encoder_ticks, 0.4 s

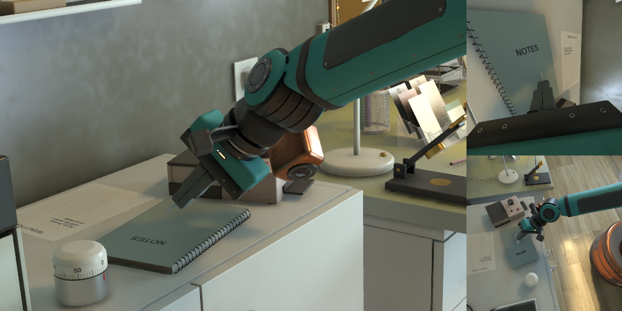R joints 21 18 96 37 28 40, 919 -257 53, 71 3 -70, 70 3 71, 0. Camera 342 572 404, 49 -82 -28, -86 -50 -5
2283,2249,3141,2464,2363,2504,0

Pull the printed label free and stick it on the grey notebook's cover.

2276,2253,3144,2458,2354,2514,0
